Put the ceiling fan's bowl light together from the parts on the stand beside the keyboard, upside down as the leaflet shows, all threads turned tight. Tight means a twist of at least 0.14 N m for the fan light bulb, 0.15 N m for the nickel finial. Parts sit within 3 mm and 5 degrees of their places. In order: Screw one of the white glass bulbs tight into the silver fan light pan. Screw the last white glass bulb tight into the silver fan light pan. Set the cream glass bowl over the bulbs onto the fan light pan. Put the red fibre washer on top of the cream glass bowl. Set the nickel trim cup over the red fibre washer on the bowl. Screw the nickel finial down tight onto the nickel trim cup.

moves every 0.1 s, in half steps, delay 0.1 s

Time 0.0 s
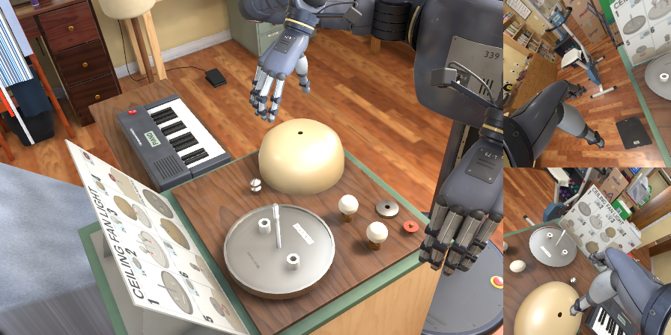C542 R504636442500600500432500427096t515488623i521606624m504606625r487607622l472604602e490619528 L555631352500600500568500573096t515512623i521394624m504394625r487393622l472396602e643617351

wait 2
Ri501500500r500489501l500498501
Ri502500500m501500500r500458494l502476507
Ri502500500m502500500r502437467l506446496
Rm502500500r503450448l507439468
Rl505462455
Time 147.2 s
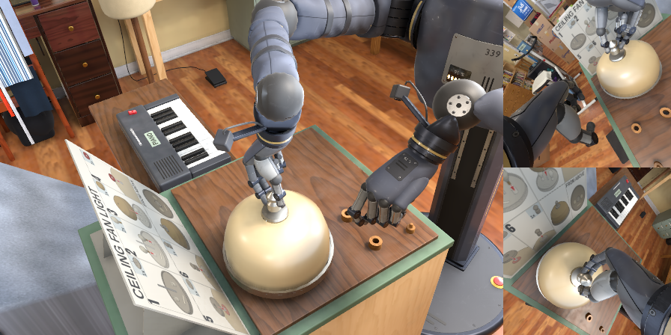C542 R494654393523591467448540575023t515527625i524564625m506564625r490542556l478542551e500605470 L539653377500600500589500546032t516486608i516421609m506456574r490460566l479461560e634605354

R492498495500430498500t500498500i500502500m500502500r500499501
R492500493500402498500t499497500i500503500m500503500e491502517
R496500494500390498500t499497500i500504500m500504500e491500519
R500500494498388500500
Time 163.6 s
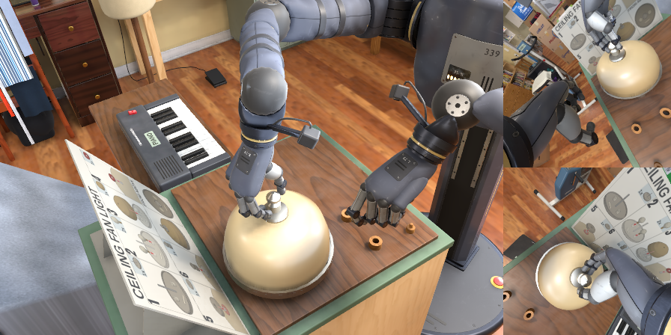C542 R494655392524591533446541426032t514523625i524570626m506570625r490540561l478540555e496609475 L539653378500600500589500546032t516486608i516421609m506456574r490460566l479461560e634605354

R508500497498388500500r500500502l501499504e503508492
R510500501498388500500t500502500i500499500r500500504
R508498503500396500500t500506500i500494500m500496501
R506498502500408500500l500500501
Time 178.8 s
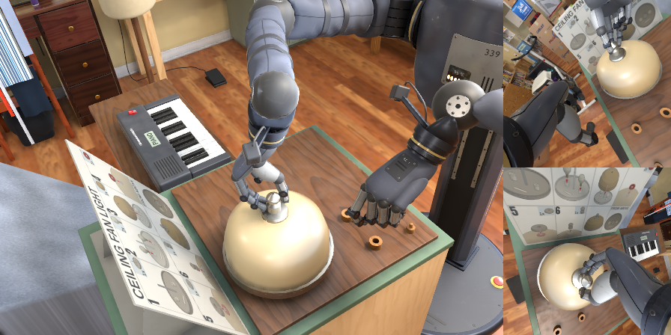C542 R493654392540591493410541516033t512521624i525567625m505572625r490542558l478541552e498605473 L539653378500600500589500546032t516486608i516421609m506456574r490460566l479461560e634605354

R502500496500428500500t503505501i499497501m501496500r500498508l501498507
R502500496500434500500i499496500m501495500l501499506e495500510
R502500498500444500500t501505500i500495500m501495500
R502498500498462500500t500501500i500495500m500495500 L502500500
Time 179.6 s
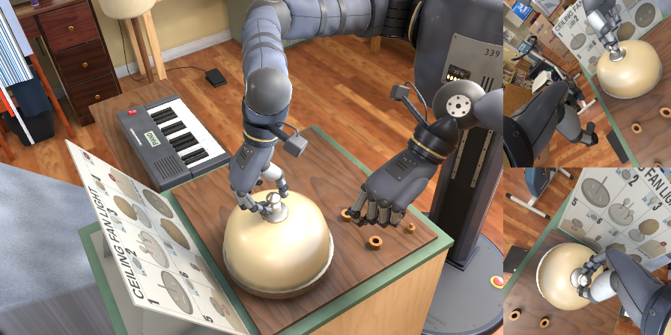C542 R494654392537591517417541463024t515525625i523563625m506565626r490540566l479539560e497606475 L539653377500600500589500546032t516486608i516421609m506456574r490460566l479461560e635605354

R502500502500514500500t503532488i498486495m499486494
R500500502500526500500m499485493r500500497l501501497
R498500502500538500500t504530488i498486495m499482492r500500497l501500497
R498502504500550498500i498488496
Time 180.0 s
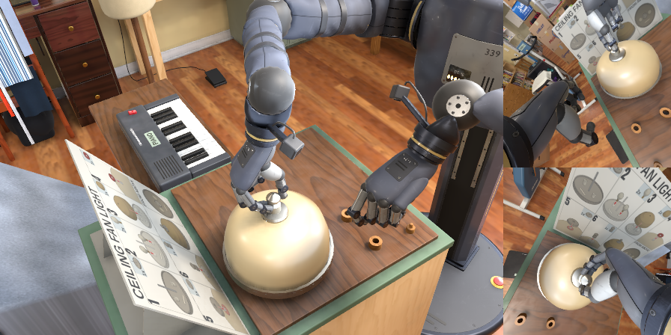C542 R494654392539592509411540478020t512528624i524560624m506566626r490540562l479540556e497606474 L539653378500600500589500546032t516486608i516421609m506456574r490460566l479461560e634605354

R498502506502556498500t508531488i498490496r500500497l500500498e507492492
R497502508502558498500
R497502508502558498500t512531488i498492497r500501497l500500498
R497500510502560496500t514531488m499480491l500501498
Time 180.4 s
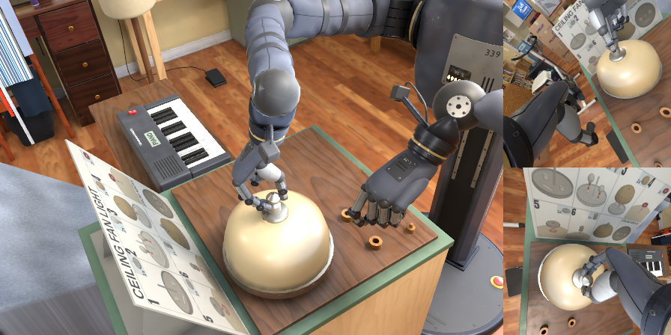C542 R494654392540592494409540511018t507529623i524557624m507567626r490540559l479540554e498605473 L539653377500600500589500546032t516486608i516421609m506456574r490460566l479461560e634605354

R497500510502560496500t517530488r500501498
R499502510502554498500e507494488
R499500510502546498500t517530488i498495498m497479491r500501499l500501499
R499500510502532498500t507528489m497479491
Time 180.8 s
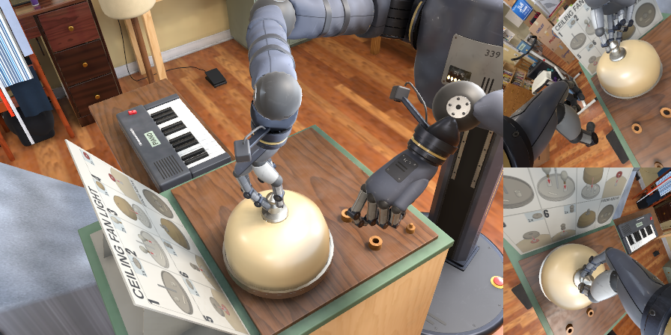C542 R493655392533591477423540550002t525541620i522552622m507564624r490541557l478541552e499604471 L539653377500600500589500546032t516486608i516421609m506456574r490460566l479461560e634605354

R506498506500518498500t494518493i499494498m498484494r500501499l500501499
R514496501500508498500t492507498i499492498m500490497r500501499
R516496495t492500501i499493498m500496499 L506498498
Rt492495502i499495498m500499500r500500501l501500501
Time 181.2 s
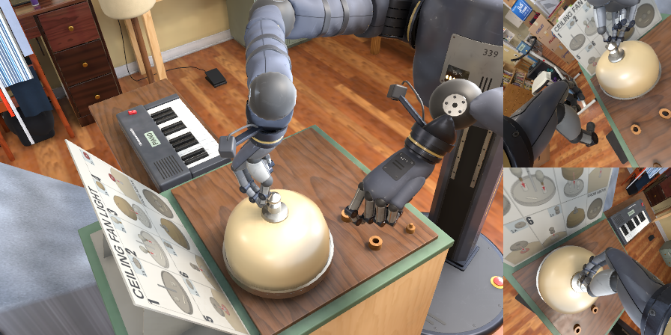C542 R491654393531592475428540557000t525549618i523557624m506556623r490542556l478542551e500604471 L538653378500600500589500546032t516486608i516421609m506456574r490460566l479461560e634605354

Rt491490504i499498499m500501501r500500502l501499502
Rt492487505i500499500m500503502r500500503l501499503
Rt491484505i500502500m500505501r500500503l501499503
R516498495t491479506i501508501m500510502r500500503l500499504
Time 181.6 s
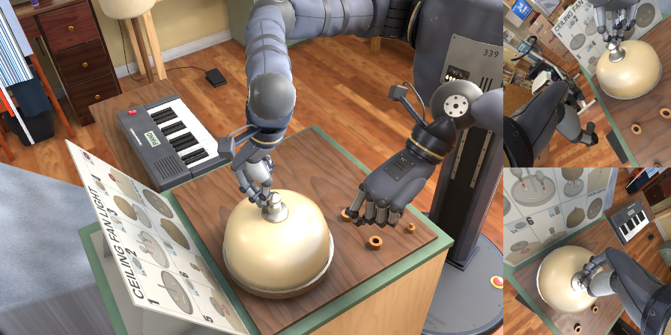C542 R491654393531591474429540557000t524548618i523559625m506559624r490542559l479541554e500604471 L538653378500600500589500546032t516486608i516421609m506456574r490460566l479461560e634605354

Rt491474506i500512501m500512501r499500504
Rt490474506i500511501m500510501
R516500497500496498500t489472505i500506500r500500502l500500502
Rt489483501r500500502
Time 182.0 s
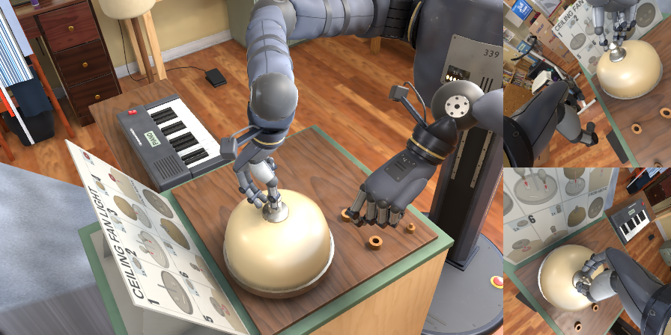C542 R493654392532591475428541557034t516522625i523571626m506571625r490542563l478540557e500604470 L539653377500600500589500546032t516486608i516421609m506456574r490460566l479461560e635605354

Rt498496500l500500502
R496500502t501504500 L496500502
Rt503506500i500499500m500499500r500498502l501499501
R500498498500494500500t502508499i500497499m500497499r500498501
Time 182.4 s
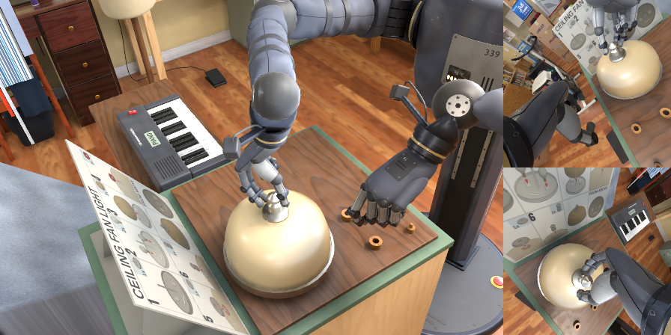C542 R493654393533591475428541556037t514520625i524572626m506572626r490541565l478539559e500604471 L539653378500600500589500546032t516486608i516421609m506456574r490460566l479461560e634605354

R502498498500484500500t501503500i500499500m500499500r500499501
R502500498500464500500t500501500
R500502498500444500500 L502500500
R500502498500428500500
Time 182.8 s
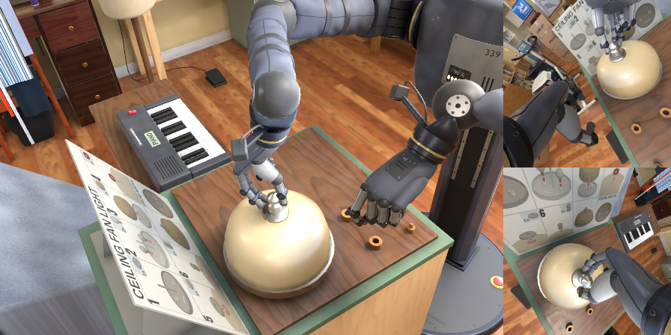C542 R493654392538591484416541536033t515523625i524571626m506570625r490540566l479539559e499605472 L539653378500600500589500546032t516486608i516421609m506456574r490460566l479461560e634605354

R504500496500418500500t500504500i500496500m500496500e493498516
R504500496500422500500t500506500i500494500m500495500
R504500498500432500500i500494500m500495500
R504502500498452500500t500500499i500494500m500495500 L500500500
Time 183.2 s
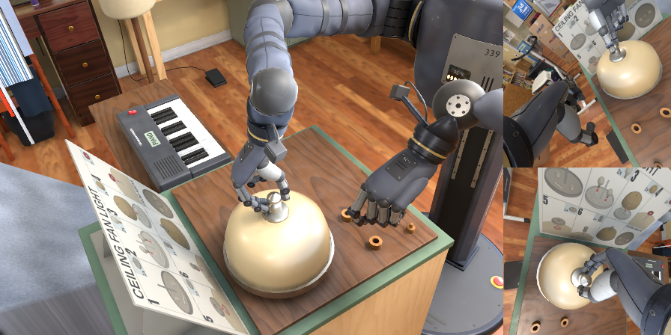C542 R494654393540591507410541485025t515526625i524565626m506566626r490540566l479539559e498605474 L539653378500600500589500546032t516486608i516421609m506456574r490460566l479461560e634605354

R502500500498472500500m500499500
R502500500500486500500t500512497i499494498m500495498r500500499
Rt502525493i498490496m499491496r500500497l500500498
R504500500500504500500t503530490i498487495m499489494l501500497
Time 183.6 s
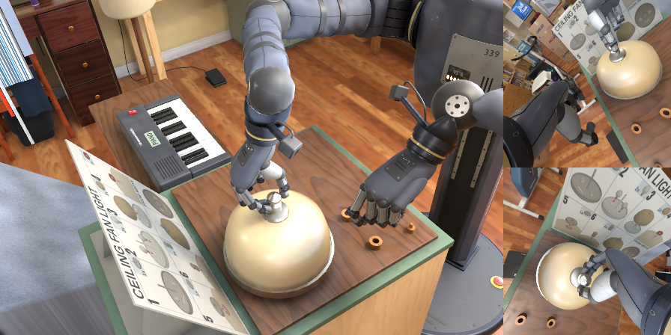C542 R494654393539591512413541473022t515527624i524564625m506565625r490540565l479539559e497606475 L539653378500600500589500546032t516486608i516421609m506456574r490460566l479461560e634605354

R502500498500514500500t503527491m500487495r500500497
R500502500500528498500t504529489i498486495m500485493r500500497l501501497
R500502500500542498500t505530488m500484493
R500502502500554498500r500500497l500500498e505494492
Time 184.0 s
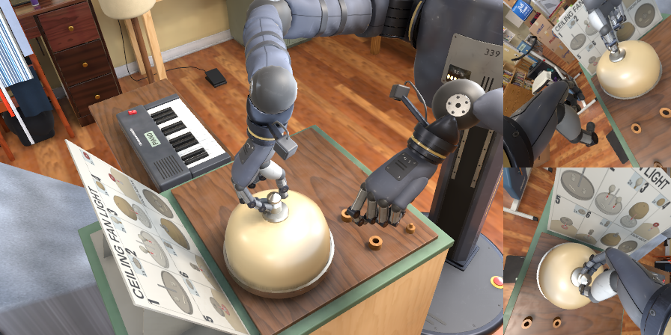C542 R494654393540591504409541490020t512529624i524561624m506566625r490540561l479540555e497606474 L539653378500600500589500546032t516486608i516421609m506456574r490460566l479461560e634605354

R500502502500562498500i497489496r500501497l500500498
R500502504502566498500t510531488l500500498
R500502504502566498500
R502504504502560498500t515530488m499483493r500501498l500501498e509492489
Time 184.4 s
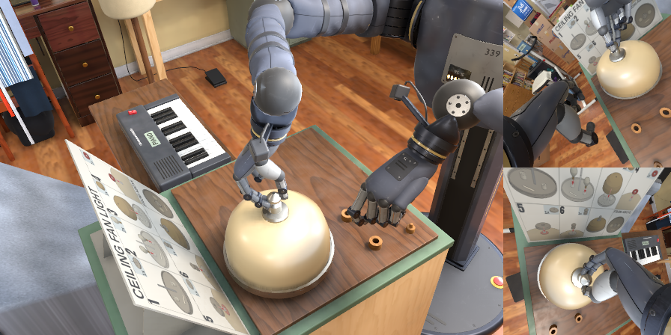C542 R494654393537592485414540532018t506530623i524559624m506566625r490541558l479540553e499605472 L539653378500600500589500546032t516486608i516421609m506456574r490460566l479461560e634605354

R502504504500552498500t518530488
R502502502500538496500t520530488i498492497
R502502500502524496500t522530488m499483492r500501499l500501499
R500504500502512496500t524530488i497491497m499482492
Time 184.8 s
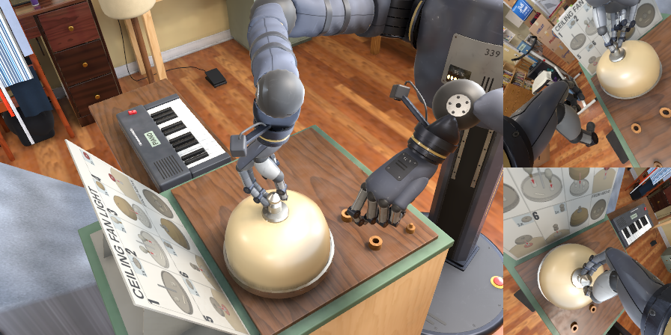C542 R494654393531592475426540554016t504531622i525559624m505565625r490542557l478541551e500604471 L539652378500600500589500546032t516486608i516421609m506456574r490460566l479461560e634605354

hold
R498504498t525530488i496490496r499501499
hold
Rt518525491i497491496m500487494
R498502498t509509498i498497499m500495498r501500500
Rt500499500i500501500m500501500
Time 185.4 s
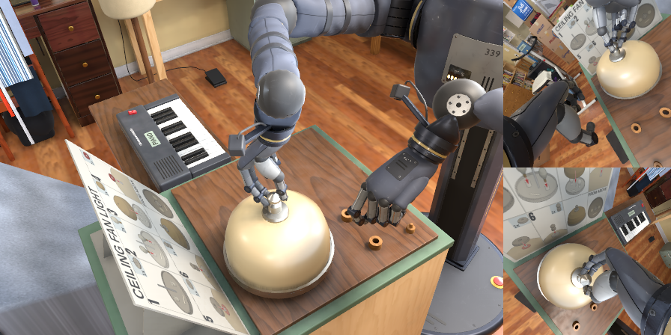C542 R494654393531592475427540555016t504531623i525559624m505565625r490543556l478541551e500604471 L539652378500600500589500546032t516486608i516421609m506456574r490460566l479461560e634605354

R498500498t500498500i500502500m500502500
Rt501497500i500504500m500504500
R498498498t501496500i501505500m500505500
R500494500t506488501i500512501m500511500r500497503l500500503
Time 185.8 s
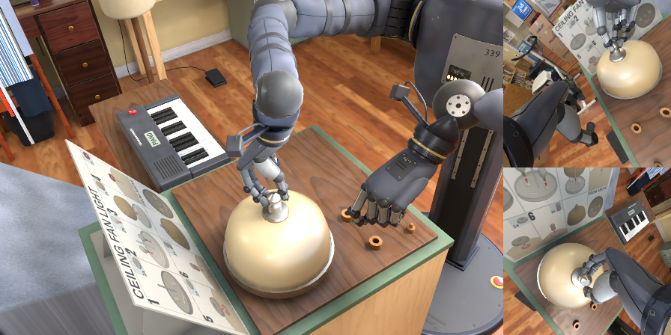C542 R494654393532591475428541556022t503528622i525562624m505568625r491543556l478541551e500604471 L539653378500600500589500546032t516486608i516421609m506456574r490460566l479461560e634605354

R500480500t509489501i499512501m501508500r499498506l500499503
R500464502t508496501i498506501m501501500r499499505l501498506
R502452502t505493501i499509501m501505501r500500503l500499503
R502446506500498500500t503491501i499511501m500509501r500500502l501498503
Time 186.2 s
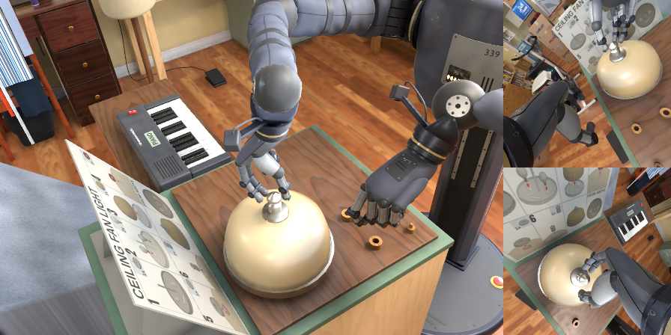C542 R494648393532591475428541556041t512518624i524574625m506575625r490541561l478540555e501601471 L539653378500600500589500546032t516486608i516421609m506456574r490460566l479461560e634605354

R496452528502484504500i500510500m500509500r500500502l501499503e498468526
R492464556505466508500r500500502e488460557
R490476577507448513500t501499500r500500502e478466581
R489484587507432517500r500500502l500500501e473480596
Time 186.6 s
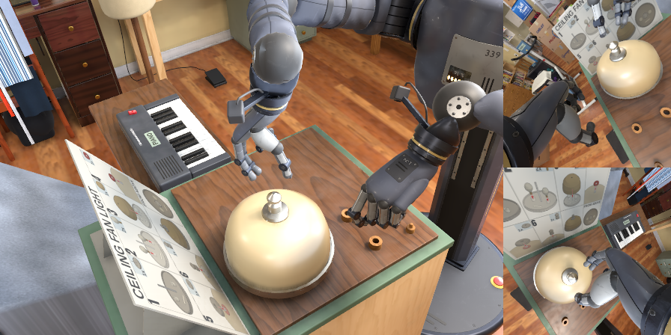C542 R493639401532593483417536543060t514509625i524584625m506584625r490541564l479539558e499594481 L539653377500600500589500546032t516486608i516421609m506456574r490460566l479461560e634605354

R491492590504420522500r500500502e470494610
R493496588502412524500e473506620
R496496580498410524500e479518625
R497498572494412524500e483540623
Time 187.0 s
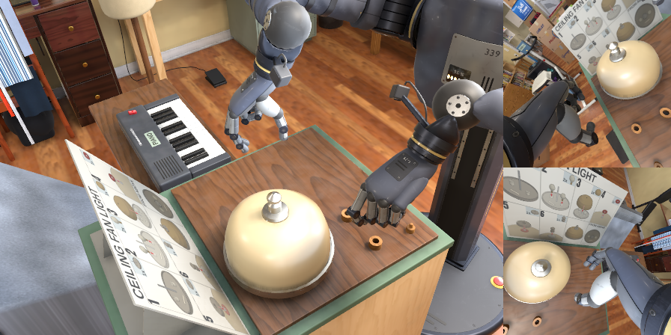C542 R491638421520598502403520487060t515509625i524585625m506584625r490541566l479539559e493595507 L539653378500600500589500546032t516486608i516421609m506456574r490460566l479461560e634605354

R498500560492418521500
R498502550491428517500
R499500534491448511500
R498500522493466508500
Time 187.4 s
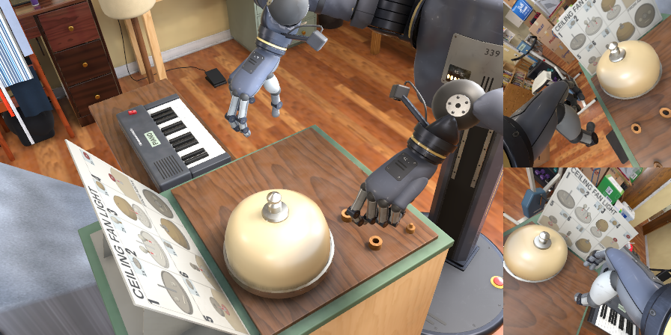C542 R490638433503600502424503435060t515509625i524585625m506584625r490541566l479539559e492604529 L539653378500600500589500546032t516486608i516421609m506456574r490460566l479461560e634605354

R499500510498482504500
R500500502500494500500
R500500500
hold
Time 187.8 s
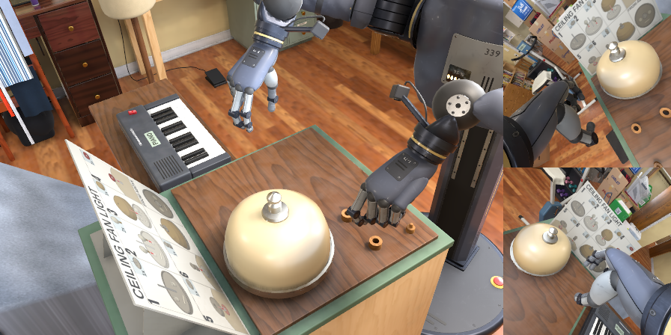C542 R489637435500600500432500426060t515509625i524585625m506584625r490541566l479539559e493606532 L539653378500600500589500546032t516486608i516421609m506456574r490460566l479461560e634605354

hold
hold
hold
hold
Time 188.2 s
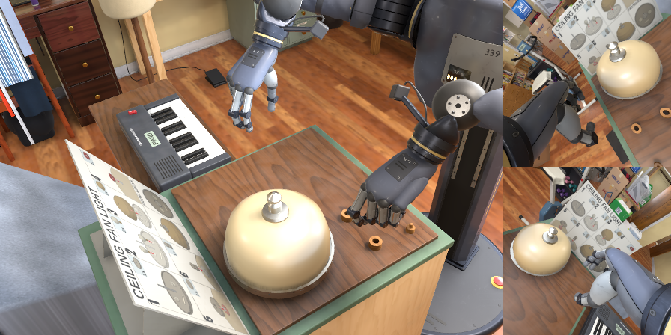C542 R489638435500600500432500427060t515509625i524585625m506584625r490541566l479539559e493606532 L539653378500600500589500546032t516486608i516421609m506456574r490460566l479461560e634605354

hold
hold
hold
hold
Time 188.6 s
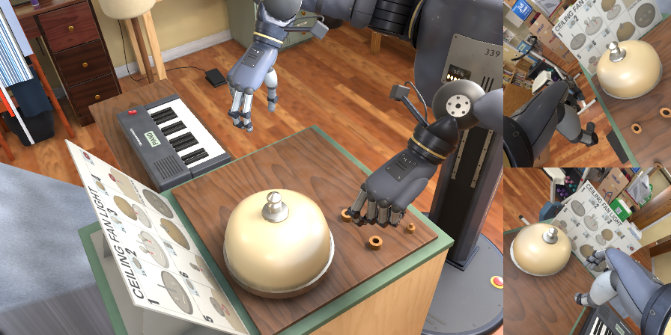C542 R489638435501600500432500427060t515509625i524585625m506584625r490541566l479539559e493606532 L539653378500600500589500546032t516486608i516421609m506456574r490460566l479461560e634605354

done
